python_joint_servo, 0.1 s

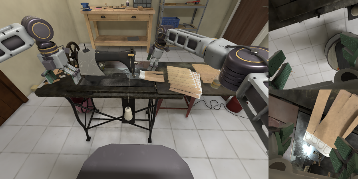R joints 98 14 -104 43 -69 70 -66, 808 -96 847, 21 23 -95, -98 -1 -21, 90. L joints 95 68 -81 107 96 -102 40, 526 347 913, 0 0 -100, 0 -100 0, 112. Torso joints 163. Camera 109 3 1254, 73 2 -68, 2 -100 0
right.servo_j([1.710, 0.238, -1.814, 0.743, -1.207, 1.230, -1.148])
right.gripper.move(0.090)
left.servo_j([1.659, 1.184, -1.413, 1.863, 1.671, -1.788, 0.695])
left.gripper.move(0.112)
torso.move(0.163)

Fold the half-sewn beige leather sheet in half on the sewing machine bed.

right.servo_j([1.710, 0.237, -1.813, 0.739, -1.206, 1.232, -1.151])
